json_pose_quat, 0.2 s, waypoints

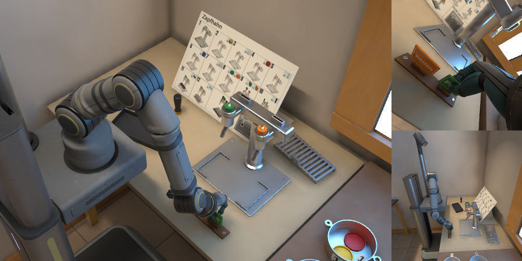R 222 -323 57, 0 0 -100, 100 -1 0, 0, tips 12 33 104, 20 45 106, 5 46 105. Base. Camera -340 -810 1198, 48 48 -73, 72 -70 1
{"arm": {"position": [0.222, -0.323, 0.057], "rotation": [0.002, 0.712, 0.702, -0.001], "gripper": 0.000, "thumb": [0.012, 0.033, 0.104], "index": [0.020, 0.045, 0.106], "middle": [0.005, 0.046, 0.105]}, "base": [0.000, 0.000, 0.000]}

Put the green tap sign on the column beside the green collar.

{"arm": {"position": [0.243, -0.315, 0.137], "rotation": [0.004, 0.716, 0.698, -0.001], "thumb": [0.014, 0.046, 0.100], "index": [0.019, 0.038, 0.103], "middle": [0.004, 0.041, 0.103]}}
